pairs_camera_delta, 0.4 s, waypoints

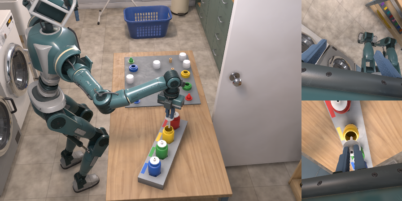R 89 67 1407, -1 75 66, 91 28 -31, 11. L -501 -554 1986, 1 73 68, 55 57 -61, 110. Base. Camera 2017, 0 -73 -68

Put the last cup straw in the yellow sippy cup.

R: position x=-3 y=+24 z=+24 grip=-2 | base forward=+0 left=+0 turn_left=+0.0
